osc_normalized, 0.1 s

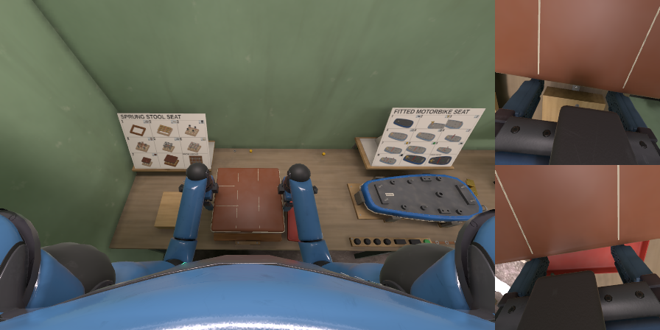R 410 -167 164, -1 5 -100, 100 -1 -1, 94. L 414 162 166, 0 -6 -100, -100 1 0, 94. Base. Head 0 58. Camera 100 0 946, 53 0 -85, 0 -100 0

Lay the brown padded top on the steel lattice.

[0.001, 0.000, -0.033, 0.000, 0.000, 0.000, -0.99, 0.000, 0.000, -0.032, 0.000, 0.000, 0.000, -0.99, 0.000, 0.000, 0.000, 0.000, 0.000]
